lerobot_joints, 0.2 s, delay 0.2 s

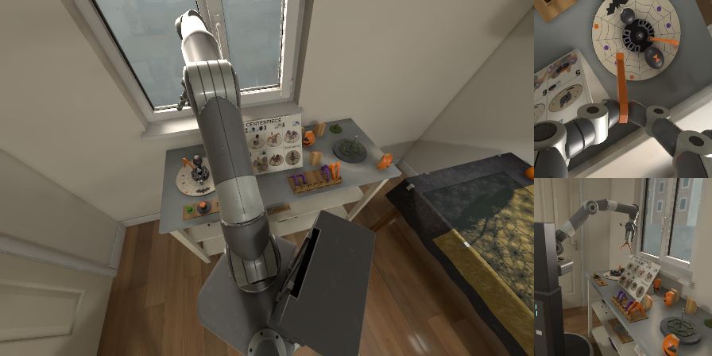R joints 47 37 4 58 -28 109 -86, 543 -420 377, 6 16 -99, 99 12 8, 1, tips 0 -14 175, 30 103 173, 0 11 177, -30 96 176. Torso joints 788. Base. Head -63 53. Camera -27 90 829, 27 -54 -80, -89 -45 0
{"j1.pos": 47.0, "j2.pos": 36.8, "j3.pos": 3.9, "j4.pos": 57.6, "j5.pos": -28.3, "j6.pos": 109.0, "j7.pos": -86.0, "grip.pos": 1, "thumb_x.pos": 0.0, "thumb_y.pos": -13.6, "thumb_z.pos": 174.9, "index_x.pos": 30.3, "index_y.pos": 102.9, "index_z.pos": 173.5, "middle_x.pos": 0.0, "middle_y.pos": 10.6, "middle_z.pos": 177.4, "ring_x.pos": -30.3, "ring_y.pos": 95.8, "ring_z.pos": 175.6, "t1.pos": 787.9, "forward.pos": 0.0, "left.pos": 0.0, "turn_left.pos": 0.0, "pan.pos": -63.2, "tilt.pos": 52.9}

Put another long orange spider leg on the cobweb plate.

{"j1.pos": 43.3, "j2.pos": 43.5, "j3.pos": 4.5, "j4.pos": 61.3, "j5.pos": -20.4, "j6.pos": 93.9, "j7.pos": -72.9, "grip.pos": 0, "thumb_x.pos": 0.0, "thumb_y.pos": 10.0, "thumb_z.pos": 163.2, "index_x.pos": 30.3, "index_y.pos": 108.0, "index_z.pos": 170.0, "middle_x.pos": 0.0, "middle_y.pos": -25.3, "middle_z.pos": 155.6, "ring_x.pos": -30.3, "ring_y.pos": 95.4, "ring_z.pos": 175.8, "t1.pos": 787.9, "forward.pos": -0.2, "left.pos": 0.0, "turn_left.pos": 0.0, "pan.pos": -63.1, "tilt.pos": 52.9}
